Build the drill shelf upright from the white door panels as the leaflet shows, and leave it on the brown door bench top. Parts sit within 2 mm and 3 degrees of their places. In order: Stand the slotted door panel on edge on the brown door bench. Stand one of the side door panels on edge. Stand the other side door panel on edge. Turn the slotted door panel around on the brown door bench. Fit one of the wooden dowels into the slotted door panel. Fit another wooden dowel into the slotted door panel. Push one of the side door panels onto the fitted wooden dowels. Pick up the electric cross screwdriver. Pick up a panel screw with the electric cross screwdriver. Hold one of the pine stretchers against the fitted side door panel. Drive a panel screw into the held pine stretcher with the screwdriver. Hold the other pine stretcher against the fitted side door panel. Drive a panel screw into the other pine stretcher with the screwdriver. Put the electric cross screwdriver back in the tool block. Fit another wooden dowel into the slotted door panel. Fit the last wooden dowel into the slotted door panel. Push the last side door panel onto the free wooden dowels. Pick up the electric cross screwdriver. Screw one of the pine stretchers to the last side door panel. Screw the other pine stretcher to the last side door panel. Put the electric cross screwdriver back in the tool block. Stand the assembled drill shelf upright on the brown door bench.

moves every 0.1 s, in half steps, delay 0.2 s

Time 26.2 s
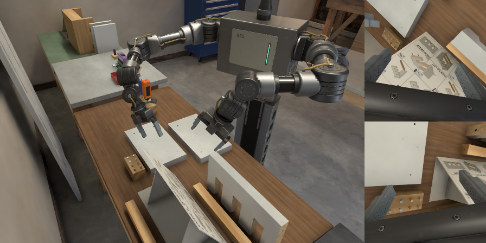C537 R463695481538588472571453448110e445620560 L518665440462588528571547448110e607596421

hold
B499500496
B496500485
B491500468
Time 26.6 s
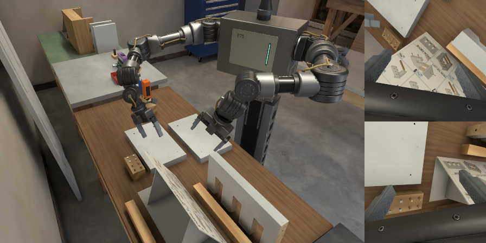C537 R463695481538588472571453448110e445620559 L518665440462588528571547448110e606596421

L499498506 B487501453
R498498509 L498496509 B485501442
R498498509 L498496509 B483501435
L498498502 B481501433
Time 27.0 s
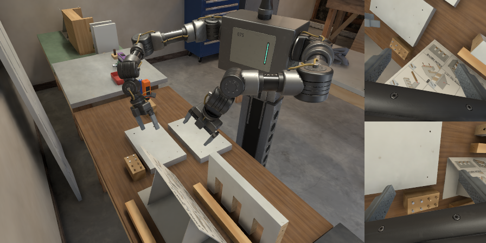C537 R458695499535588468565453440110e448620575 L508666453465588532565547441110e596596423

L502500500500502500500 B482501436
B485501443
B487501452
B490500466
